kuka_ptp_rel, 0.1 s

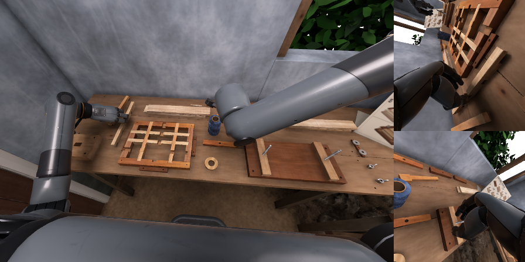R joints 119 57 -118 140 84 -88 145, 423 -153 162, -15 -13 -98, 65 -76 1, 26, tips 17 26 123, 25 68 125, 6 68 125, -13 40 67. L joints 5 34 19 100 74 -85 -100, 547 409 57, 55 3 -83, -6 100 0, 26, tips 17 -26 123, 25 -68 125, 6 -68 124, -13 -40 67. Torso joints 637. Base. Head 4 54. Camera 123 5 582, 59 4 -81, 7 -100 0

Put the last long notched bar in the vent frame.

L: PTP_REL {A1 -0.30, A2 -0.17, A3 -0.07, A4 -0.12, A5 0.07, A6 0.12, A7 -0.56}
L: GRIP(26.0)
